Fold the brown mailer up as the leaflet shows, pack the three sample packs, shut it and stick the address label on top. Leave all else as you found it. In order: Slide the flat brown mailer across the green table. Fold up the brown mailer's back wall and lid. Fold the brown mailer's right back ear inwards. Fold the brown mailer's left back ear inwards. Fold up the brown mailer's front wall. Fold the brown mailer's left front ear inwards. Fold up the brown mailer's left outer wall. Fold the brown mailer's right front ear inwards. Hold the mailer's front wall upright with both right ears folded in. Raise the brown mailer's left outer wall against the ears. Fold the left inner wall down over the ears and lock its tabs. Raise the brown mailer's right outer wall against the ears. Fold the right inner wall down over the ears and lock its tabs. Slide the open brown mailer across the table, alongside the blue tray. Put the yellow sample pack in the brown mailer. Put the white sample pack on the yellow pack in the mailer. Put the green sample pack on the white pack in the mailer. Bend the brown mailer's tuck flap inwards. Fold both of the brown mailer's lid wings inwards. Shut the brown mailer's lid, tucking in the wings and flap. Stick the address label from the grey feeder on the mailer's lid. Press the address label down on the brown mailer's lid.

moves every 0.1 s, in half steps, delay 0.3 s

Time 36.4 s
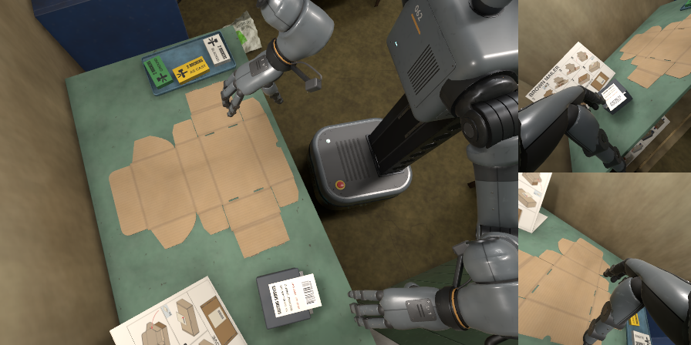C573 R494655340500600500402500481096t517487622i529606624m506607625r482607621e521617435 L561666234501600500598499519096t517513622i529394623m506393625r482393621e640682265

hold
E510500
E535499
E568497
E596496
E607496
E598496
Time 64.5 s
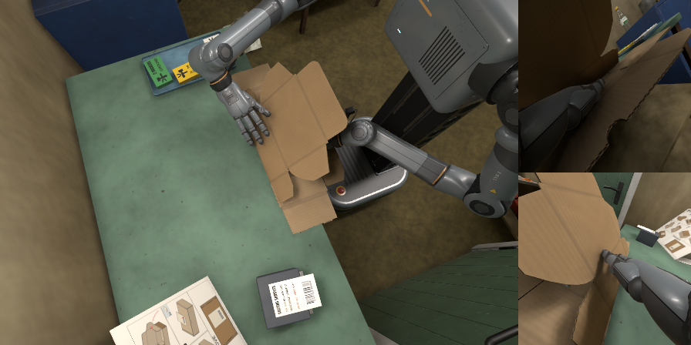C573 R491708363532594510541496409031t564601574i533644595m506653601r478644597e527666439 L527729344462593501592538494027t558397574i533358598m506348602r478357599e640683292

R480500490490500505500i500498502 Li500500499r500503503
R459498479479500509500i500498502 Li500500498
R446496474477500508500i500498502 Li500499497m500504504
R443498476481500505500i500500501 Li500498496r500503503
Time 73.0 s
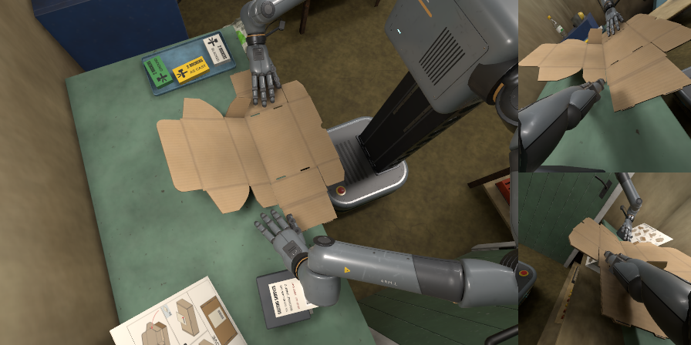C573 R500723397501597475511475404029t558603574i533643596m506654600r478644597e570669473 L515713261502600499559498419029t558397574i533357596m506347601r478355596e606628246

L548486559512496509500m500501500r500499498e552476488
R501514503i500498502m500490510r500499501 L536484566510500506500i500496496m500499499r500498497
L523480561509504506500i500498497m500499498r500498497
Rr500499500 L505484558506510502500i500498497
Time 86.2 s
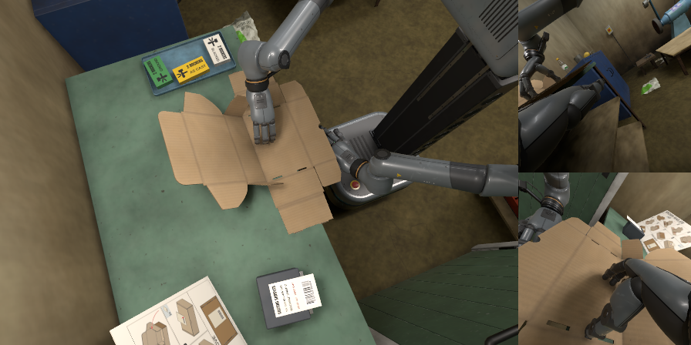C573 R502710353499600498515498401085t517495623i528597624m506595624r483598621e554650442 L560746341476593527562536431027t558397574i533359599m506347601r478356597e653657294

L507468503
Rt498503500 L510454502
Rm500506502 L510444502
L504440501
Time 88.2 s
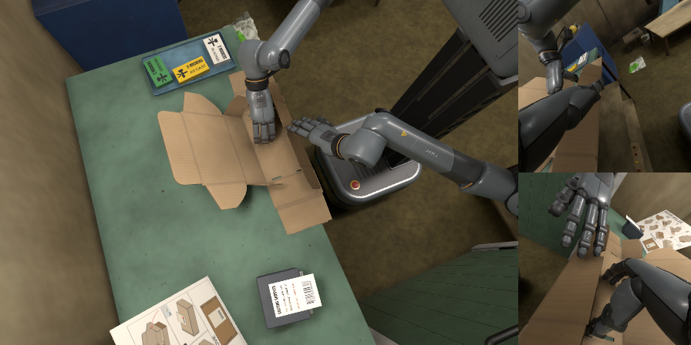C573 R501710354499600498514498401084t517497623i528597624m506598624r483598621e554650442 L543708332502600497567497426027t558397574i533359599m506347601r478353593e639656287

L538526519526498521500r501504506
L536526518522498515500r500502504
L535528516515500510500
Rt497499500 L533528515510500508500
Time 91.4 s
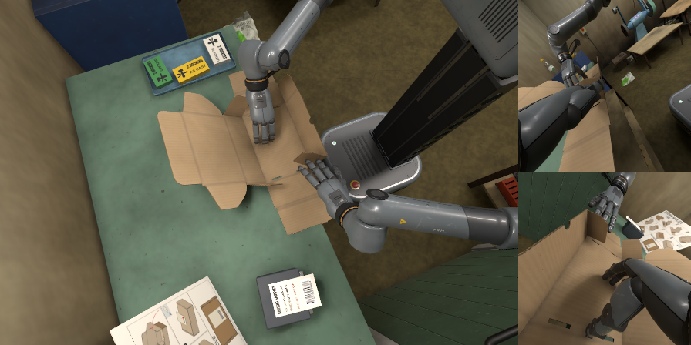C573 R501710353499600498515498401085t517496623i528597624m506597624r483598621e554651443 L544709297494599512542514410027t558397574i533360600m506348602r478356597e639639268

Rt500497499i500499500m500505500 L510508480506488502500i500497495
Rt500502500i500497501m500499500 L522512466513478505500i500497495m500500499
Rt500507501i500495501m500497500 L530510460511472504500i500497495
Rt500510501i500495501 L537506461506470502500i500497495m500499499
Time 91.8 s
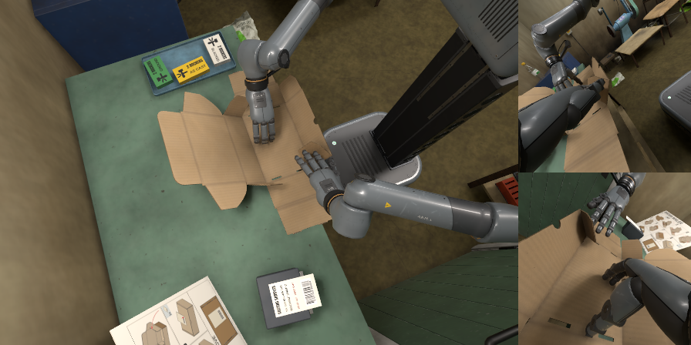C573 R501710354499600498515498401084t517497625i528597624m506598625r483598621e554651443 L541708301497600507536507407027t558397574i533360600m506346601r478355597e631639268

Rt500508501i500497500 L547502462504464501500i500500499m500500501
Rt500506501i500498500m500499501 L552502467506462502500m500501501
Rt500504501i500499500m500500501 L536504480504474501500
Rt500503501i500500501 Li500500499
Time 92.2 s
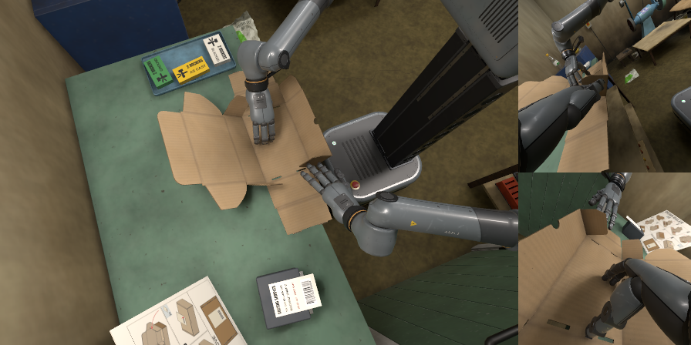C573 R501710353499600498515498401084t517495624i528595625m506596624r483598621e554651442 L549709292492599512554514417028t558397574i533359599m506346600r478355597e644638267

Ri500501500 L496502499500500500500i500496495
Rt500502500 L494502500m500501500
Rt500503500
Rt500505501i500500501 Lm500496495
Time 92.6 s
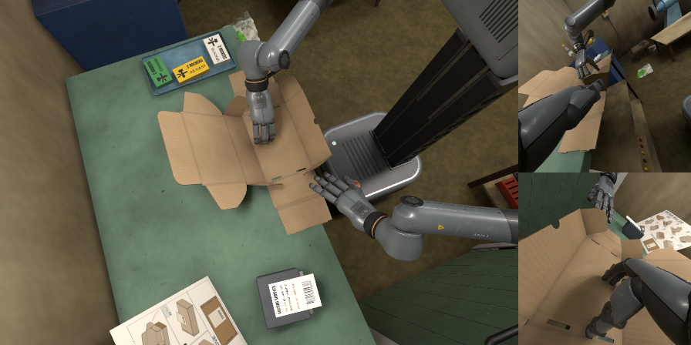C573 R501710353499600498515498401084t517495624i528594625m506596624r483598621e554651442 L556709289489599512566516427024t558397574i533362602m506350605r478355597e656635267

Rt500504501
Rt500503501i500501500 L496502500
Rt500504501i500500499 L494504500
Rt500508501i500497500m500498501 Lm500501500
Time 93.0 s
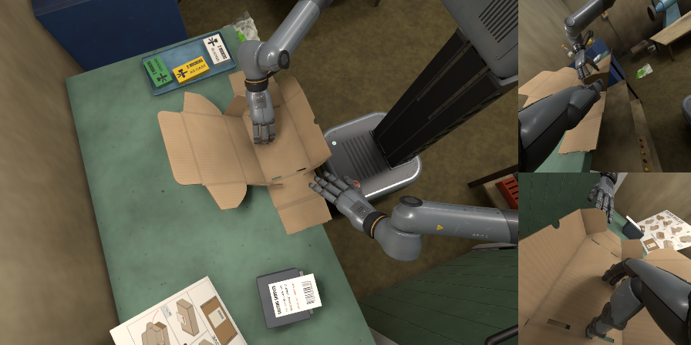C573 R501710353499600498515498401084t517496624i528595626m506597624r483598621e554651442 L556709289489599512566516426025t558397574i533360600m506351607r478355597e656635267

Rt500510501i500496500
Rt500509501i500497501 Lm500497496
Rt500507501i500498500
Rt500504501i500499500m500499501 L523516502503490503500m500494493
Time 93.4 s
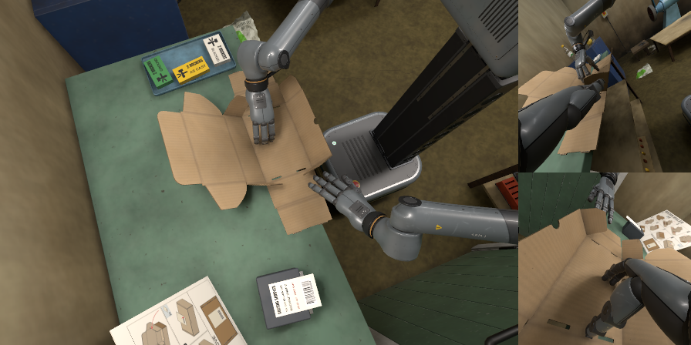C573 R501710353499600498515498401084t517496624i528595625m506597624r483598621e554650442 L555709289489599512566516426025t558397574i533360600m506352607r478355597e656635267

Ri500500499 L569540510508472507500
Rt500503501i500501500m500500501 L597568514514460514500
Rt500503500 L593588515516458519500m500501500
Rt500502500 L561600509512468518500
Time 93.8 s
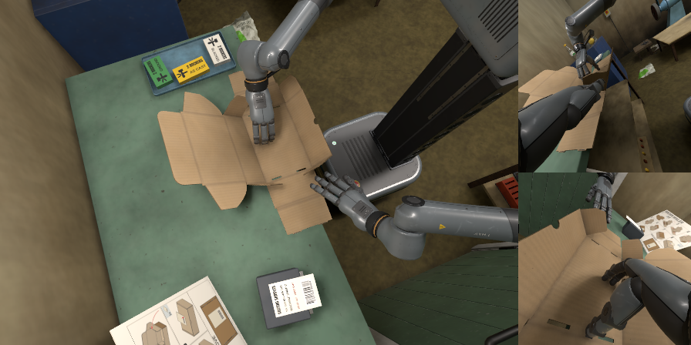C573 R501710353499600498515498401084t517495624i528594625m506596624r483598621e554650442 L559712290486598513569519430025t558397574i533360600m506350605r478355597e658635268

Rt500501500i500501500 L519602501
L476576495m500494493
L440534487
Rt500501500m500501501 L434496487
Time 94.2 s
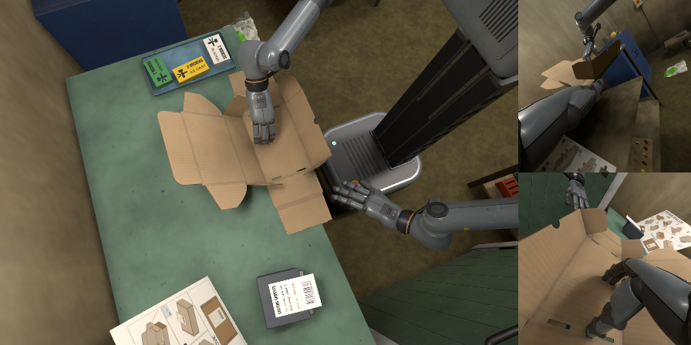C573 R501710353499600498515498401084t517495624i528595625m506597624r483598621e554651442 L576730293471594517581534453024t558397574i533360600m506353609r478355597e677639283

Ri500502500 L450470491m500497496
Rt500501500 L466452493m500501500
L471442493e499472465
L463438490499506497500m500497495
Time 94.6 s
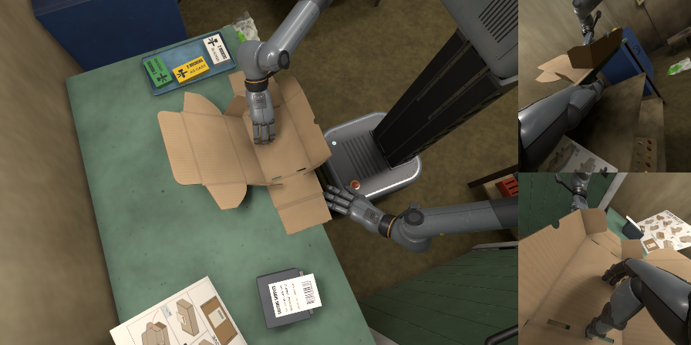C573 R501710353499600498515498401084t517495624i528595625m506596624r483598621e554651442 L565735291471594517581534452026t558397574i533360600m506349604r478355597e667648285

L452440490498516495500
L442440495495524492500
L436440499493530491500i501495494
Rt500501500 L435444507490532487500i501495493m500501500
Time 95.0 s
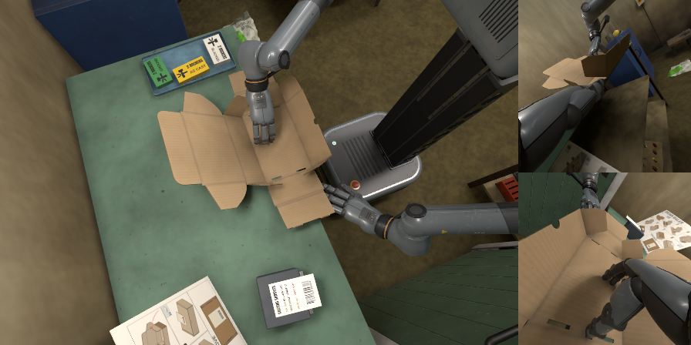C573 R501710353499600498515498401085t517495623i528597625m506596624r483598621e554651442 L559723289473595517580532449024t558397574i533361601m506352607r478356597e666643278

L435450513488534487500i501494492m500497496
L433460519486536486500i501494492
L430470520482538485500i501494492
L432476521476536484500i501495492
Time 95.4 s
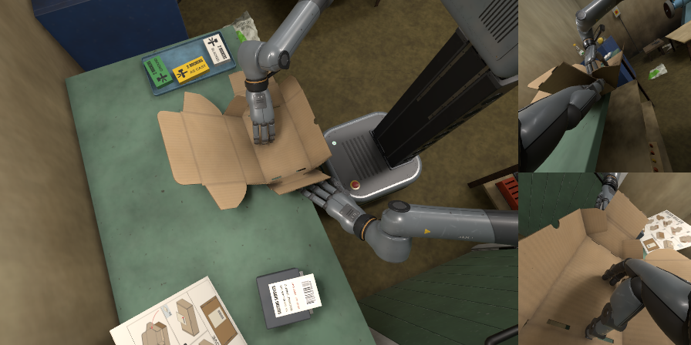C573 R501710353499600498515498401086t517495623i528597625m506596624r483598621e554651442 L546711289484598515569522431024t558397574i533361601m506352608r478355597e652639270

L436484522474534485500i500499498m500495493
L464496510486520492500m500494492
L508510484509496504500i500500499m500494491
L545522468522476511500i500500499m500493491
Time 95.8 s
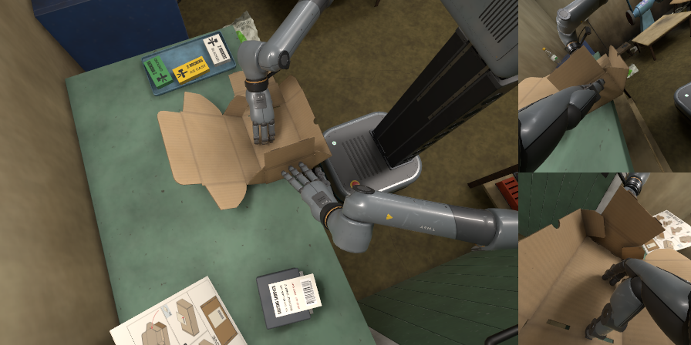C573 R501710353499600498515498401086t517494623i528597625m506596624r483598621e554651442 L533704292498600503549504413026t558397574i533358597m506352607r478355597e631637266

L560530468521470512500i500500499m500494491
L559534476517472511500i500500499m500496492
L553534480512474507500i501496495
L564520491506476502500m500499496
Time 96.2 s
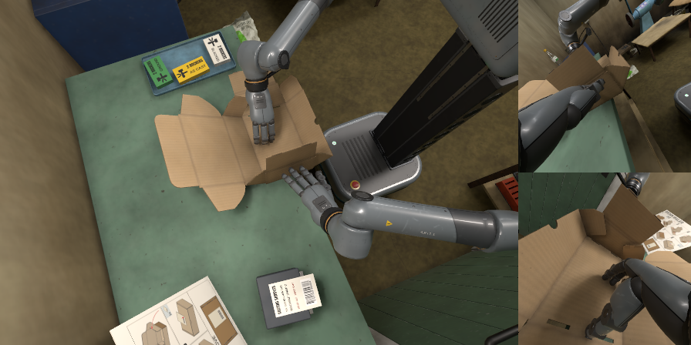C573 R501710353499600498515498401086t517495623i528597625m506596624r483598621e554651442 L536706289494599509553511416026t558397574i533361601m506349604r478355597e631637266

L589494503499482497500m500500499
L609474512494484493500m500499501
L616466517494486493500e607412490
L588474517496490494500m500501503
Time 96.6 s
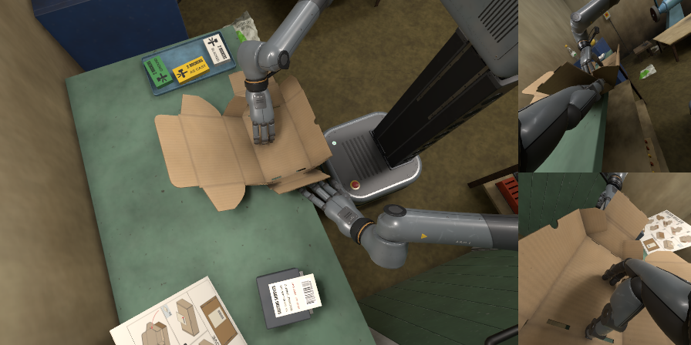C573 R501710353499600498515498401086t517495623i528597625m506596624r483598621e554651442 L550710286487598514567519428027t558397574i533360601m506346597r478355597e649637267

L539488509m500503503
L506500502m500502503
hold
hold
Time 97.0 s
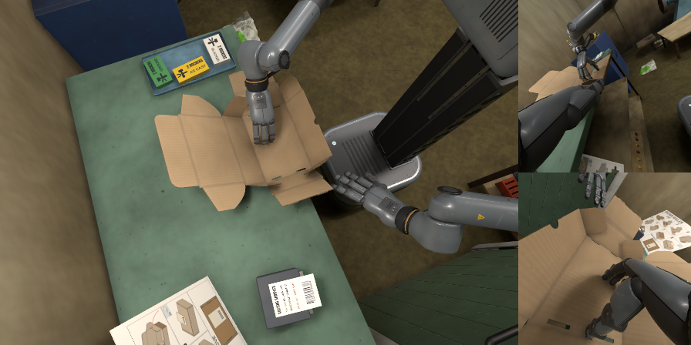C573 R501710353499600498515498401086t517495623i528597625m506596624r483598621e554650442 L572704290490599508573513433028t558397574i533360600m506345599r478355597e670622266

R502506507 L480482541495500496500
R502486507t500500501i500501500m500502501 L462462582493498491500
R502458511503502499500i500502500m500502501r500501500 L452456595493494491500m500500499e472550511
R500432517500508500500t500499500m500502500 L453462587497490490500e467570524
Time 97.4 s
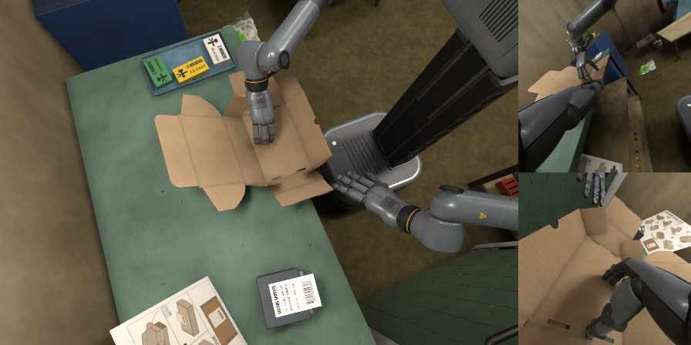C573 R501710353499600498515498401086t517495623i528597625m506597624r483598621e554650442 L571704290491599508574512433027t558397574i533360600m506347602r478355597e671621266

R504410527500514500500 L450468573499480491500m500500499
R505400536500518500500r500501500e513490544 L447476559502472490500
R508414550500520500500e522494549 L445480554502470488500
R511440565498518499500 L443482553502470488500
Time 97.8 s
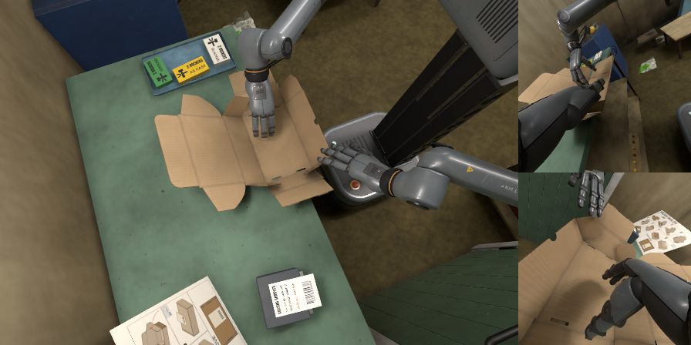C573 R501700356500600499511499401088t517494624i528599625m506599625r483599621e554650446 L561695309498600504578504437027t558397574i533360600m506347601r478355597e665630268

R518478586494516498500 L442482555503468488500
R524512604490512498500 L444482555502468490500m500500501
R529528612489510500500 L445480554502470490500
R528528614489510500500 L445480554502470488500
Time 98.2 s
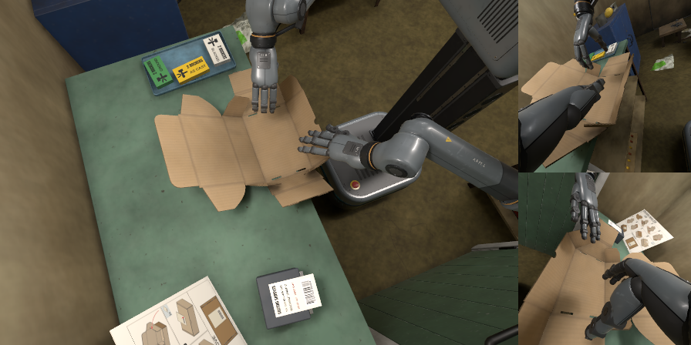C573 R503683368499600498497498400089t517494624i528599625m506600625r483599621e559648458 L549692321506600506590497457027t558397574i533360600m506347601r478355597e653645276

R529528612489510500500 L445482552502470488500
R527528603491510501500e587482547 L449484549502472490500
R516518564 L469490531500482494500
R507508522498502499500 L489496511
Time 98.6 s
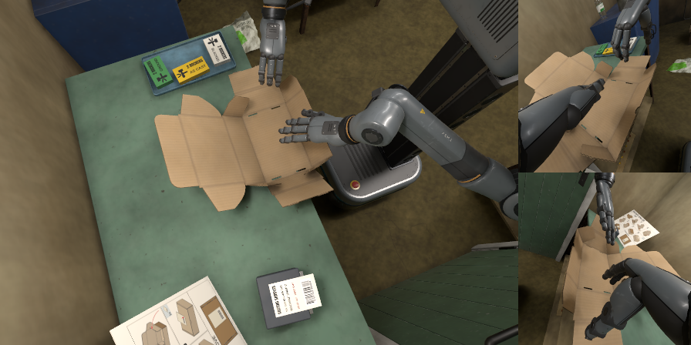C573 R509688392498599489489489401089t517494624i528599625m506600625r483599621e577645475 L537688333513599510597489479027t558397574i533360600m506347602r478355597e637655285

R500502500
hold
hold
hold
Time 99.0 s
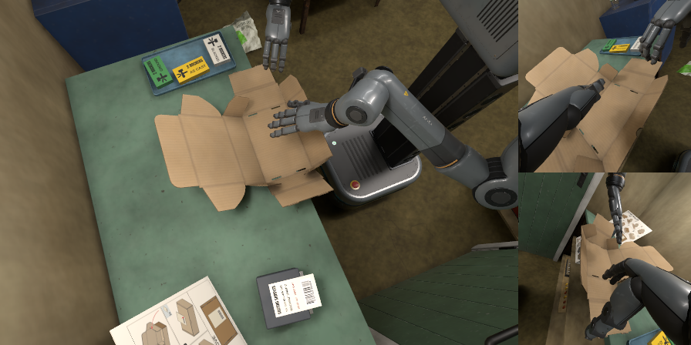C573 R512692403497599485485485402089t517494624i528599625m506600625r483599621e589643481 L532686339516598511598485490027t558397574i533360600m506347602r478355597e626658292

L501500503
R499500502 L504498501
R500500500
hold
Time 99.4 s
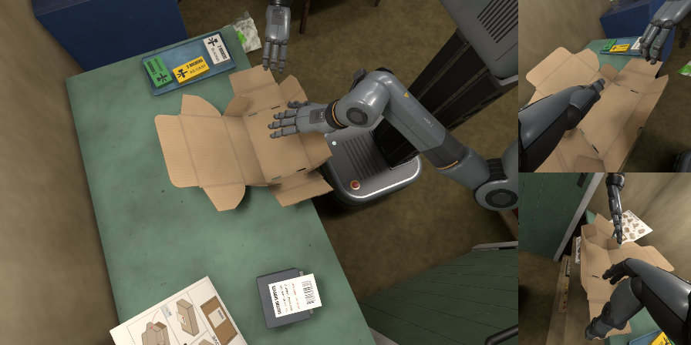C573 R512692403497599486485486402089t517494624i528599625m506600625r483599621e589643481 L532686338516598511598485490027t558397574i533360600m506347602r478355597e626658292

hold
Li500500499
Lt502501501i500501501
Lt516514508i499506506m500504504r500502502
Lt522541526i498517514m500517514r501509509
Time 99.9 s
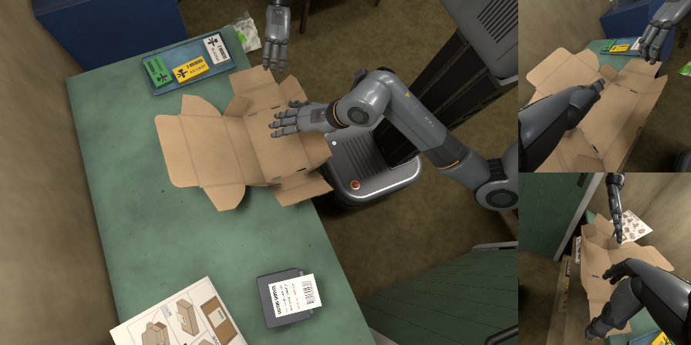C573 R512692403497599486485486402089t517494624i528599625m506600625r483599621e589643481 L532686338516598511598485489027t558397574i533360600m506347602r478355597e626658292

Lt506570542i497523517m500532519r502519516
Lt466588542i497523514m500533516r502523517
Lt443577525i498516508m500525509r503526514
Lt450549506m500515503r502519509
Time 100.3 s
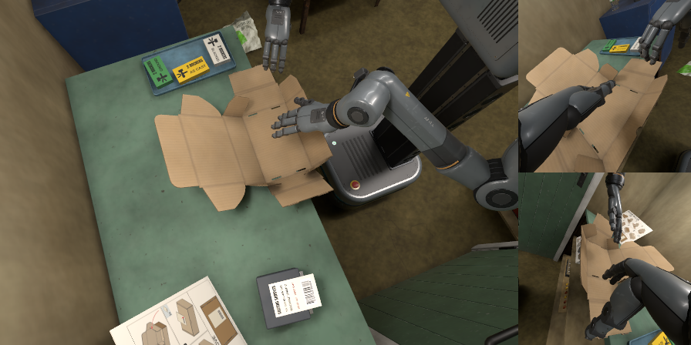C573 R512692403497599486485486402089t517494624i528599625m506600625r483599621e589643481 L532686338516598511598485489038t577421590i531373612m506358612r479361603e626658292

Lt477523497m500508501r501512505
Lt489510497
hold
hold
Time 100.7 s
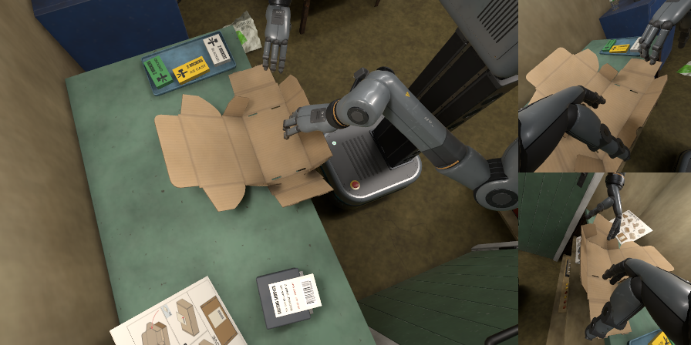C573 R512692403497599486485486402089t517494624i528599625m506600625r483599621e589643481 L532686338516598511598485489096t524507624i529394623m506390624r482390620e626658292

Lt498500500
Rt505503501i500503499
Rt533522501i501514495m500509500r500503499
Rt555550488i503526488m500524496r499512497
Rt552575468i504533479m500538488r497532487
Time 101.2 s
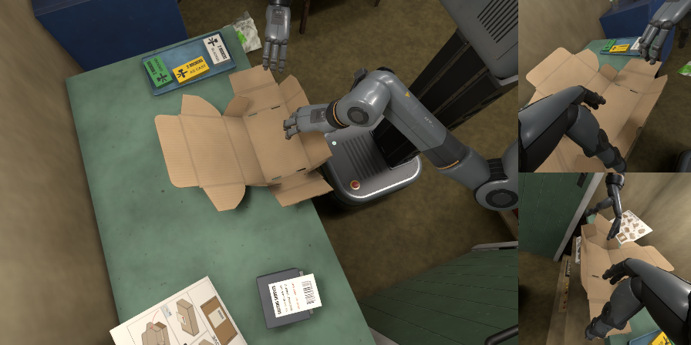C573 R512692403497599486485486402089t517494624i528599625m506600625r483599621e589643481 L532686338516598511598485489096t517513622i529394623m506392624r482393621e626658292

Rt517583454i503528478m500541479r496537480
Rt486564461m500527483r497528481
Ri501509491m500513489
Rt486512493m500504495r499505495
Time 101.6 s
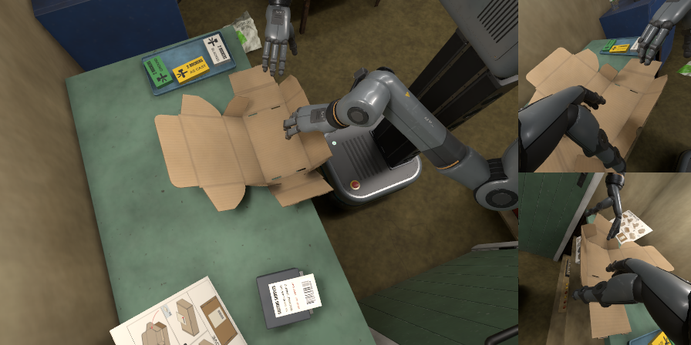C573 R512692403497599486485486402069t573539613i531624614m506624621r481614617e589643481 L532686338516598511598485489096t517513622i529394623m506392624r482393621e626658292

Rt493504498m500502497r500503497
L504500501502492501500t500495501i499505501m500507500r500505500
L508500507506478502500t500489501i499511501m500512500r501511500
L511502511507468503500t500490501i499511500m500513500r501511499
